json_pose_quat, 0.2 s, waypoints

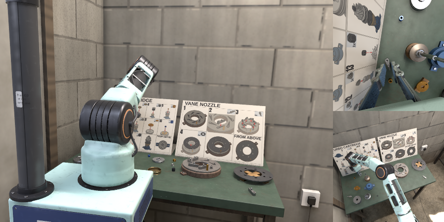R 660 168 34, 0 0 -100, -93 -36 0, 21. Base. Camera -580 -229 452, 98 14 -17, 14 -99 4
{"arm": {"position": [0.660, 0.168, 0.034], "rotation": [0.001, 0.825, -0.565, 0.002], "gripper": 0.021}, "base": [0.000, 0.000, 0.000]}

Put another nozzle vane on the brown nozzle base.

{"arm": {"position": [0.660, 0.166, 0.024], "rotation": [0.001, 0.822, -0.569, 0.002], "gripper": 0.008}}
